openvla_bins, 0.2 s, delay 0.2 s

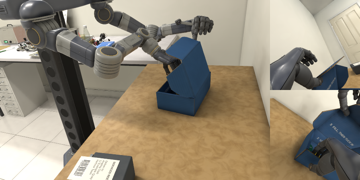R 186 -67 976, 29 89 35, 80 -2 -60, 26, tips 15 26 125, 21 67 126, 4 68 125, -12 67 122, -28 70 109. L 246 -212 840, -25 85 -47, 4 50 87, 48, tips 15 -15 124, 21 -78 125, 4 -79 126, -12 -79 122, -27 -81 109. Base. Camera 1246, -12 -88 -46

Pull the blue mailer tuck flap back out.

128 128 128 128 128 128 35 128 129 128 128 126 128 128 127 127 128 127 128 128 127 128 128 128 128 128 128 128 123 128 128 128 128 128 128 128 128 128 128 128 128 128 128 128 128 128 128
